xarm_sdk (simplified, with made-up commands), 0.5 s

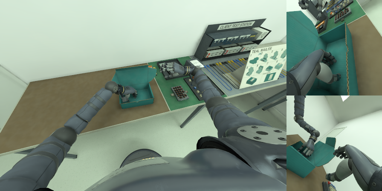R 595 -302 958, 37 76 -54, -2 58 81, 71, tips 15 4 125, 21 90 126, 4 90 125, -13 91 121, -27 92 108. L 541 -39 820, 1 0 -100, -41 91 0, 41, tips 15 -19 125, 21 -75 126, 4 -75 125, -13 -76 122, -27 -78 109. Base. Head -15 54. Camera 117 -19 1426, 57 -15 -81, -26 -97 0
right.set_servo_cartesian([595.2, -301.6, 958.2, 123.4, 13.5, 162.9])
right.set_gripper_position(631)
right.move_thumb(15.1, 4.0, 124.9)
right.move_index(20.8, 90.1, 125.6)
right.move_middle(3.7, 90.4, 125.2)
right.move_ring(-12.8, 90.8, 121.3)
right.move_little(-27.1, 92.0, 108.2)
left.set_servo_cartesian([540.8, -39.5, 820.0, -179.8, 0.3, -155.7])
left.set_gripper_position(361)
left.move_thumb(15.2, -19.0, 124.9)
left.move_index(21.3, -74.8, 125.7)
left.move_middle(4.0, -74.7, 125.0)
left.move_ring(-12.5, -76.1, 121.6)
left.move_little(-27.5, -77.8, 109.1)
base.move(0.0, 0.0, 0.0)
head.move(-14.9, 54.0)

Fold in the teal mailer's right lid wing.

right.set_servo_cartesian([628.7, -308.5, 911.5, 146.6, 1.3, 159.4])
right.set_gripper_position(640)
right.move_thumb(15.2, 3.3, 124.8)
right.move_index(20.8, 90.4, 125.5)
right.move_middle(3.7, 91.0, 125.2)
right.move_ring(-12.8, 91.3, 121.3)
right.move_little(-27.7, 93.0, 107.8)
left.set_servo_cartesian([538.7, -35.5, 805.2, -179.8, -0.1, -155.6])
left.set_gripper_position(441)
left.move_thumb(16.2, -10.3, 125.4)
left.move_index(21.8, -75.0, 126.1)
left.move_ring(-12.6, -76.6, 121.5)
left.move_little(-27.6, -77.8, 109.1)
